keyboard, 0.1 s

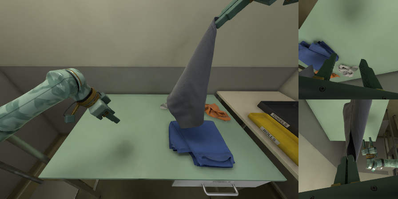R 201 0 364, -62 76 19, 3 26 -96, 2. L -155 327 299, 38 90 21, -59 6 81, 51. Base. Head 0 38. Camera 1389, 0 62 79, 100 0 0

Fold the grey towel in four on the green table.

R> a5 f1 s1 i2 q2 l1 L> d1 r6 w4 i1 e2 l2
